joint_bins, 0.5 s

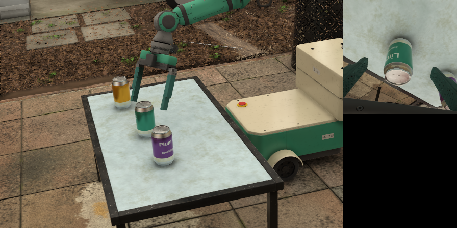R joints 84 -30 -84 82 -15 -57 -36, 547 337 513, 36 26 -90, -57 82 0, 128. Camera 809 1996 1261, -18 -88 -43, -97 24 -8

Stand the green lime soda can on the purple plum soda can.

174 122 104 72 119 163 124 183
